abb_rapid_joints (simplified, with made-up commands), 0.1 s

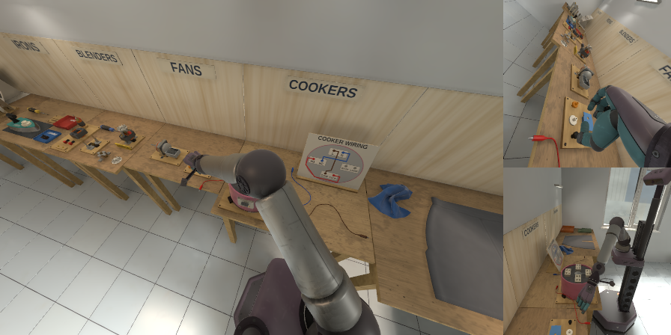R joints -63 57 6 72 72 -2 -92, 345 675 135, 24 20 -95, 17 95 24, 13, tips 17 27 107, 17 67 108, 6 43 74, -10 40 66, -21 39 59. Torso joints 696. Base. Camera 8 191 795, 56 28 -78, 45 -89 0
MoveAbsJ [-62.6,56.7,6.2,71.5,72.3,-1.5,-91.9], v10, fine, tool0;
g_MoveTo 13.2;
Set_thumb [17.5,26.8,106.6];
Set_index [17.3,66.7,107.7];
Set_middle [6.4,43.3,74.5];
Set_ring [-9.6,40.0,66.0];
Set_little [-21.1,38.9,59.2];
Set_torso [695.7];
Set_base [0.0,0.0,0.0];

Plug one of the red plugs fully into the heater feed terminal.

MoveAbsJ [-59.9,60.9,16.0,71.3,57.3,-13.2,-94.4], v400, fine, tool0;
g_MoveTo 13.5;
Set_thumb [17.4,26.4,106.6];
Set_index [16.9,66.7,107.6];
Set_middle [6.4,43.2,74.6];
Set_ring [-9.7,40.7,65.9];
Set_little [-21.3,39.8,58.4];
Set_base [0.0,-0.1,0.0];
